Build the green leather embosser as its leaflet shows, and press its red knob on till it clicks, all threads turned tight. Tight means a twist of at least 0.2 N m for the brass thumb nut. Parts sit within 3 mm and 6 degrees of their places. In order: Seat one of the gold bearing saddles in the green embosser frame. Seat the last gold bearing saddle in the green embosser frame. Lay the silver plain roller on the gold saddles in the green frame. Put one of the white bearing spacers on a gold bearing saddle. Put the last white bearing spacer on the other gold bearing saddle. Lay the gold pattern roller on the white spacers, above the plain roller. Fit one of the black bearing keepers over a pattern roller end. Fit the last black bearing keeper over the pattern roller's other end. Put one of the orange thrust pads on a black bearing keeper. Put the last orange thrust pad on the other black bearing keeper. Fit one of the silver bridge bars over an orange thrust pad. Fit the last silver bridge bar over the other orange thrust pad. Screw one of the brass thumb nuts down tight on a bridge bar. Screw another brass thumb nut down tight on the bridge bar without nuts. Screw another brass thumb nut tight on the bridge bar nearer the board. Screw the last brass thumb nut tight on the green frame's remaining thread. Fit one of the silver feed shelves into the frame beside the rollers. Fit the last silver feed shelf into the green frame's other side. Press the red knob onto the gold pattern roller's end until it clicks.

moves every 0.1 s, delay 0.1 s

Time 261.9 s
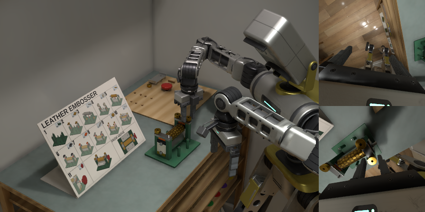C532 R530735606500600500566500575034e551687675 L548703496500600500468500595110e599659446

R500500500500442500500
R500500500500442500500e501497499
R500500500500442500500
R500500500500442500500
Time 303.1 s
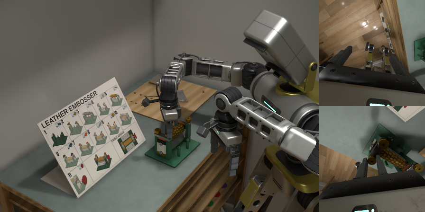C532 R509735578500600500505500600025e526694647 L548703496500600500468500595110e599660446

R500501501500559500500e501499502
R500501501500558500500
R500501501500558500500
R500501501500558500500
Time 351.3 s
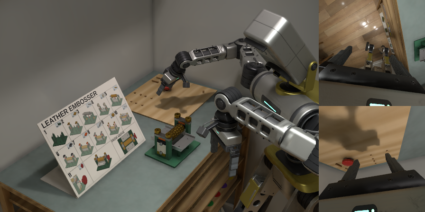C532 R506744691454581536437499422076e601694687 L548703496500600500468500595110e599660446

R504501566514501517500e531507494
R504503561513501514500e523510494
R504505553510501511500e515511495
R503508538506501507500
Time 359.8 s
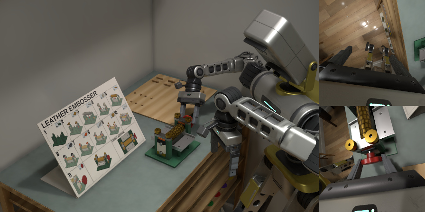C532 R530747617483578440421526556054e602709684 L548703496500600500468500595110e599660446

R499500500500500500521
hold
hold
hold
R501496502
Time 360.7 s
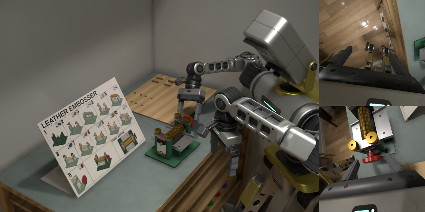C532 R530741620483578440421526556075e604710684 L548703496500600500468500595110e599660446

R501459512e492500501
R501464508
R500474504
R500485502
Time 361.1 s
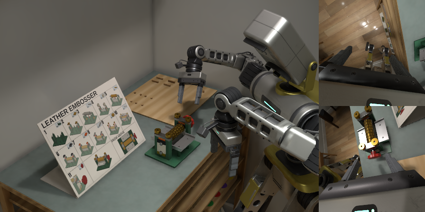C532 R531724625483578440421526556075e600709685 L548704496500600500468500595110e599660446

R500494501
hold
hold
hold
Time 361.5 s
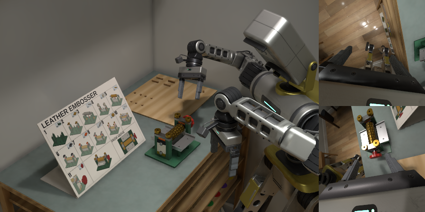C532 R531722625483578440421526556075e600709685 L548703496500600500468500595110e599660446

hold
hold
hold
hold
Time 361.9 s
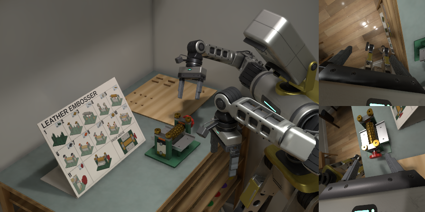C532 R531722625483578440421526556075e600709685 L548703496500600500468500595110e599660446

hold
hold
hold
hold
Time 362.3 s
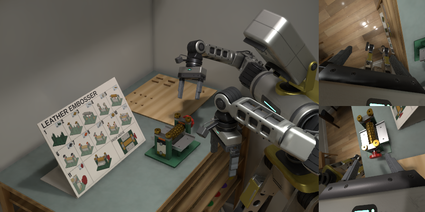C532 R531722625483578440421526556075e600709685 L548703496500600500468500595110e599660446

done
